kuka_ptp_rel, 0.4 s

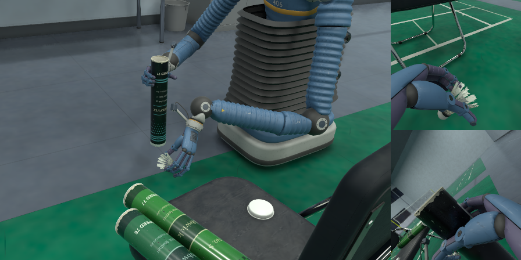R joints 36 36 -40 115 13 -8 112, 692 -10 478, 17 99 0, 99 -17 1, 72, tips 15 -4 143, 23 83 142, 6 84 143, -11 87 138. L joints 33 16 -19 102 -14 -75 113, 803 235 264, 55 -32 -77, -26 -94 21, 55, tips 17 -10 144, 25 -83 143, 7 -77 144, -11 -103 137. Torso joints 52. Camera 1385 1251 1080, -49 -71 -50, -84 53 7

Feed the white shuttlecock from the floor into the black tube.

R: PTP_REL {A1 0.43, A2 0.40, A3 0.51, A4 1.63, A5 0.33, A6 -1.48, A7 0.34}
R: GRIP(57.4)
L: PTP_REL {A1 -3.44, A2 1.79, A3 -0.83, A4 10.92, A5 4.40, A6 8.05, A7 -1.16}
L: GRIP(41.0)
